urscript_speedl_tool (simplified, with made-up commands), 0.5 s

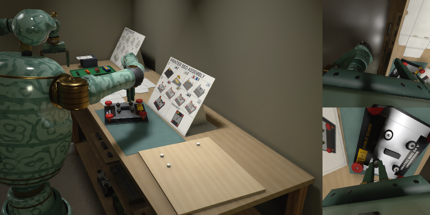R -159 650 1554, -1 100 1, -71 0 -70, 13. L -554 481 1607, 0 100 0, 94 0 35, 110. Base. Camera 720, 0 41 91, 100 -1 0

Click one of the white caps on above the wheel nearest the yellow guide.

right: speedl(in_tool([0.001, -0.001, 0.019, 0.00, 0.00, 0.00]), a=5)
right: rq_move(255)
left: speedl(in_tool([0.000, 0.000, 0.000, 0.00, 0.00, 0.00]), a=5)
left: rq_move(0)
set_base([0.000, 0.000, 0.000])
